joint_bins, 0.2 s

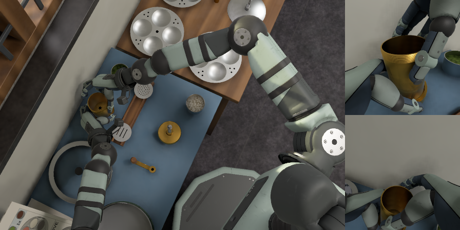R joints 104 22 49 84 8 3 -14, 613 -6 89, -6 60 -80, 100 9 -1, 76, tips 13 -5 104, 20 84 105, 5 84 105, -9 34 56. L joints 91 21 52 85 6 25 -8, 608 -2 15, 13 -66 -74, -98 -20 1, 64, tips 13 0 105, 20 -77 106, 7 -77 105, -9 -36 46. Torso joints 705. Base. Camera 252 125 1272, 13 -19 -97, -80 -61 1

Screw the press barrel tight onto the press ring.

114 115 122 71 101 40 92 234 128 130 128 128 126 128 128 127 128 128 128 128 128 128 128 128 128 128 128 156 128 128 128 128 128 128 128 128 128 128 128 128 128 128 128 128
